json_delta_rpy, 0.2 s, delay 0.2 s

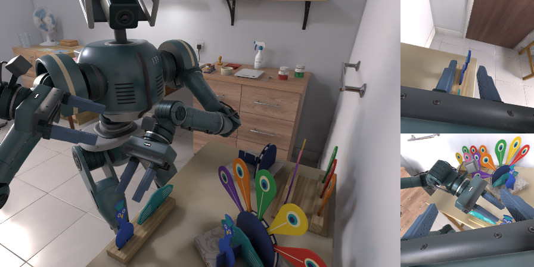R 328 -246 284, 49 78 -38, 82 -56 -9, 110. L 406 -234 140, 24 -78 -58, -95 -30 0, 36. Base. Camera 797 -423 506, -61 63 -47, 71 70 1

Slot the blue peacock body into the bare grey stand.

{"left": {"position": {"x": 3.7, "y": -11.7, "z": -14.3}}}
